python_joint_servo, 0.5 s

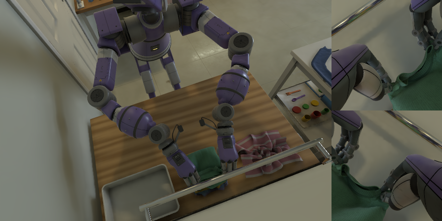R joints 109 28 -83 73 25 -34 59, 766 -68 124, 49 14 -86, 83 24 51, 0, tips 16 45 122, 22 58 125, 4 56 124, -12 53 122. L joints 120 25 -104 70 22 -28 81, 771 54 119, 49 -14 -86, -83 24 -51, 0, tips 15 -43 122, 17 -57 125, 4 -52 123, -12 -51 122. Torso joints 327. Base. Camera 872 -128 872, -50 6 -86, 32 94 -11
right.servo_j([1.894, 0.491, -1.442, 1.273, 0.432, -0.585, 1.036])
right.gripper.move(0.000)
right.move_thumb(0.016, 0.045, 0.122)
right.move_index(0.022, 0.058, 0.125)
right.move_middle(0.004, 0.056, 0.124)
right.move_ring(-0.012, 0.053, 0.122)
left.servo_j([2.097, 0.435, -1.818, 1.223, 0.376, -0.491, 1.405])
left.gripper.move(0.000)
left.move_thumb(0.015, -0.043, 0.122)
left.move_index(0.017, -0.057, 0.125)
left.move_middle(0.004, -0.052, 0.123)
left.move_ring(-0.012, -0.051, 0.122)
torso.move(0.327)
base.move(0.000, 0.000, 0.000)

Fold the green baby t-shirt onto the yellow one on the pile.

right.servo_j([1.884, 0.492, -1.438, 1.272, 0.419, -0.577, 1.039])
right.move_thumb(0.019, 0.069, 0.109)
right.move_index(0.020, 0.040, 0.117)
right.move_middle(0.005, 0.049, 0.120)
left.servo_j([2.065, 0.435, -1.792, 1.224, 0.320, -0.505, 1.428])
left.move_thumb(0.019, -0.069, 0.108)
left.move_index(0.020, -0.038, 0.117)
left.move_middle(0.005, -0.046, 0.120)
